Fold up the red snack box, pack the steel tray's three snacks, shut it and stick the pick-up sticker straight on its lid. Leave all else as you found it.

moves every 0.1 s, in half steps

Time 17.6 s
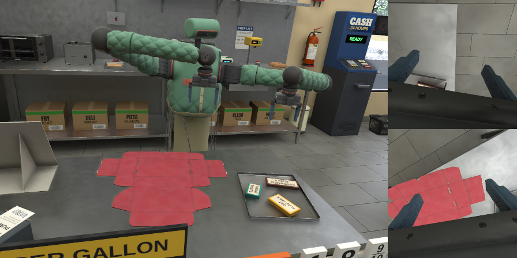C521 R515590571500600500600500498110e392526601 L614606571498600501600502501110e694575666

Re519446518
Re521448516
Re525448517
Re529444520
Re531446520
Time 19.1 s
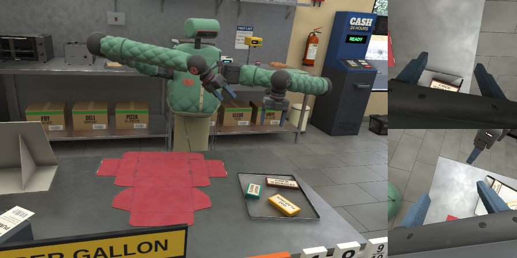C521 R545579564575564515546465418082e386532602 L596609558497600500600503503082e686576648

R537422487575544450500e482600476 L442508462
R529418475579544452500e486596479 L442508464
R516418462580542455500e487588483 L444506465498498502500
R506422450582540457500 L444508465
R496430438583540459500 L444508465
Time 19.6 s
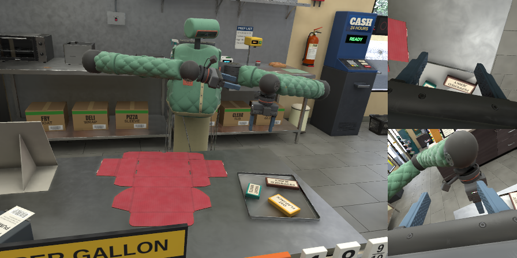C521 R551558553598517510505526404082e381552599 L581613547497600500600503504082e676577633

R484438424585540460500 L442508464500498500500e453504438
R474452413585540462500 L442508464e451500439
R466466406585540464500 L442508464
R458480402584538466500 L444508465
R452498401586538468500 L444508465500498502500
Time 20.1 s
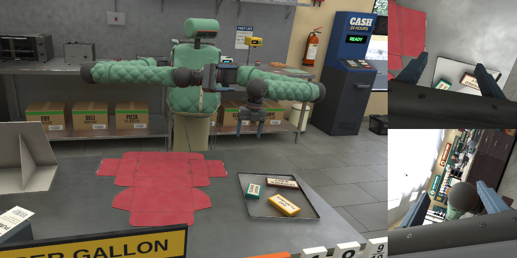C521 R543550527596491474496588453082e378566598 L565616537497600500600503505082e664577619

R446516402588538468500 L444508465
R439532405588538468500 L442508464
R432550409587538470500e496520501 L442508464
R428566419589540473500e493512503 L442508464498498502500
R428582431591540473500e498500502 L442508462
